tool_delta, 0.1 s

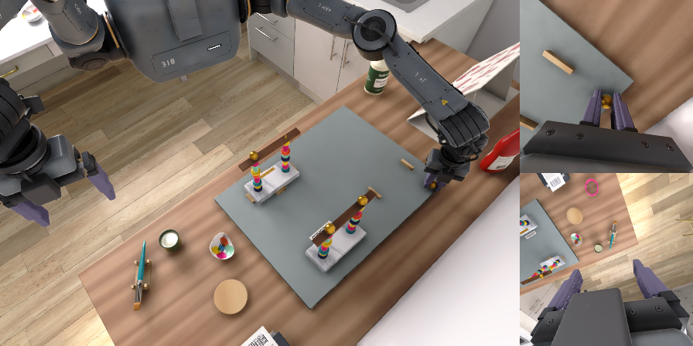R -318 463 251, 0 100 0, -91 0 -42, 94. L 444 864 499, 0 100 0, 93 0 -37, 21. Base. Camera 894, -5 84 54, 100 6 0

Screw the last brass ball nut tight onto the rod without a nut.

R500500500 L500500481500500500479
